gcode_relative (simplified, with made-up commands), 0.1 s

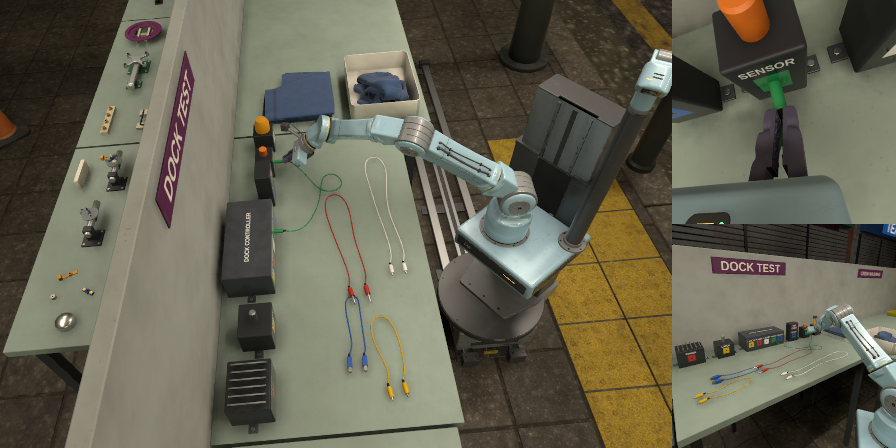R 520 -615 56, 60 -49 -63, -63 -77 -1, 5. Base. Camera 1162 558 1297, -37 -52 -77, -78 62 -5

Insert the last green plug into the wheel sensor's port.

G91 G1 X2.9 Y-1.0 Z0.1 A0.0 B0.0 C0.0 S0.0
